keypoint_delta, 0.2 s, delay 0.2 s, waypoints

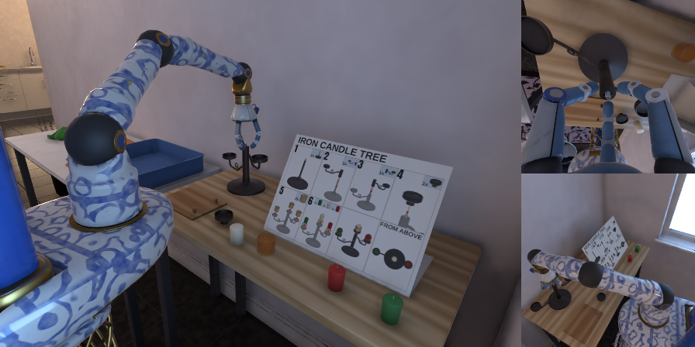R -53 339 1131, 5 100 -8, 52 -9 -85, 31, tips 0 -25 145, 20 12 146, -20 12 146. Base. Camera 511, 0 37 93, 100 -1 0

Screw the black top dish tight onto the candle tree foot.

R494450476470503532531497474t500477501i520511500m479511500 B500500500
